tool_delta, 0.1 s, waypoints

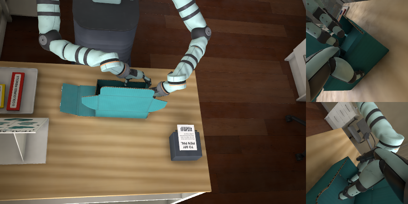R 152 1123 607, 21 97 -12, 98 -21 8, 81, tips 13 -10 103, 18 86 105, 4 90 105. L 205 1196 561, 0 99 -16, 100 1 7, 3, tips 12 -32 103, 15 -47 104, 4 -48 102. Base. Camera 1221, 18 89 42, 98 -19 0

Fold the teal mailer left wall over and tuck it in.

R499499500t500500500i500503499m500500500 L500501503500501501497t506472484i501518492m500507497 B500500500
